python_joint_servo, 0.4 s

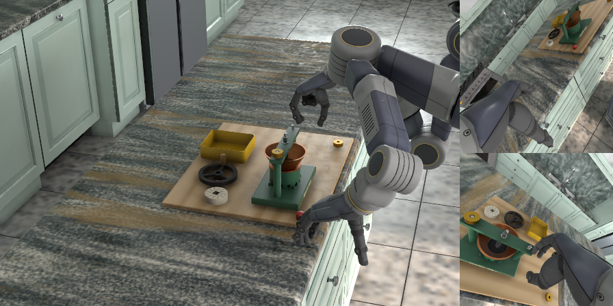R joints 22 18 -7 120 -1 -101 4, 441 -303 1052, -1 0 -100, 95 -33 -1, 38, tips 15 20 124, 24 73 125, 6 73 125, -10 40 66, -21 39 59. L joints -21 100 102 122 -66 -101 -135, 369 290 1084, 0 0 -100, -82 57 0, 96, tips 15 12 123, 21 -105 124, 4 -106 125, -13 -107 122, -28 -104 102. Torso joints 696. Base. Camera 384 1392 1865, 14 -87 -47, -99 -14 -3
right.servo_j([0.377, 0.309, -0.114, 2.103, -0.011, -1.771, 0.069])
right.gripper.move(0.038)
right.move_thumb(0.015, 0.020, 0.124)
right.move_index(0.024, 0.073, 0.125)
right.move_middle(0.006, 0.073, 0.125)
right.move_ring(-0.010, 0.040, 0.066)
right.move_little(-0.021, 0.039, 0.059)
left.servo_j([-0.373, 1.746, 1.780, 2.126, -1.156, -1.760, -2.360])
left.gripper.move(0.096)
left.move_thumb(0.015, 0.012, 0.123)
left.move_index(0.021, -0.105, 0.124)
left.move_middle(0.004, -0.106, 0.125)
left.move_ring(-0.013, -0.107, 0.122)
left.move_little(-0.028, -0.104, 0.102)
torso.move(0.696)
base.move(0.000, 0.000, 0.000)

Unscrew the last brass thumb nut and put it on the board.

right.servo_j([0.120, 0.485, -0.292, 1.978, -0.277, -1.918, 0.529])
left.servo_j([-0.372, 1.745, 1.780, 2.126, -1.155, -1.760, -2.361])
left.move_index(0.021, -0.106, 0.124)
